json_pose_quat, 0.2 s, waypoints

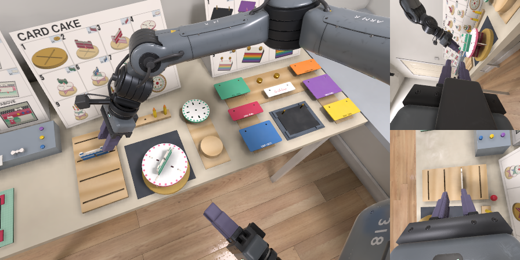R 576 14 96, 19 51 -84, 93 -36 -1, 30. L 243 -27 121, 100 -5 -1, -1 1 -100, 20. Base. Camera 231 82 646, 30 -41 -86, -75 -65 5
{"right": {"position": [0.576, 0.014, 0.096], "rotation": [0.164, -0.791, -0.541, -0.234], "gripper": 0.030}, "left": {"position": [0.243, -0.027, 0.121], "rotation": [0.487, -0.486, 0.517, -0.510], "gripper": 0.020}, "base": [0.000, 0.000, 0.000]}

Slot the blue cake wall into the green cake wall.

{"right": {"position": [0.605, 0.033, 0.075], "rotation": [0.147, -0.821, -0.495, -0.243]}, "left": {"rotation": [0.485, -0.482, 0.514, -0.517]}}
